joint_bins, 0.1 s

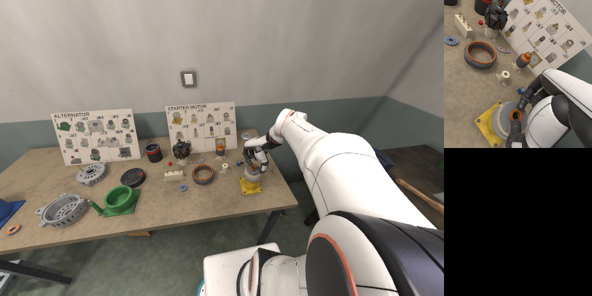R joints 23 -16 126 7 60 -71, 448 -85 133, -16 -6 -99, 93 33 -17, 11, tips 24 43 155, 25 87 156, 9 64 89, -14 60 80, -31 59 73. Torso joints 430. Base. Camera 23 141 655, 74 -13 -66, -17 -98 0

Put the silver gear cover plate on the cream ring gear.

128 129 128 128 128 127 0 128 128 128 128 128 128 128 128 128 128 128 128 128 128 128 128 128 128 128
